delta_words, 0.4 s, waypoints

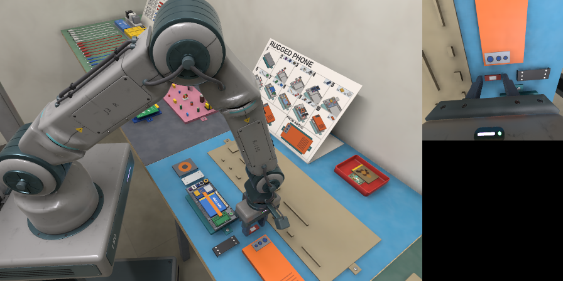R 117 704 415, -1 100 0, -84 -1 -53, 45. Base. Camera 1523, 0 68 74, 100 0 0

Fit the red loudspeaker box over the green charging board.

R left 1 down 5 tipaway 0 B500500500
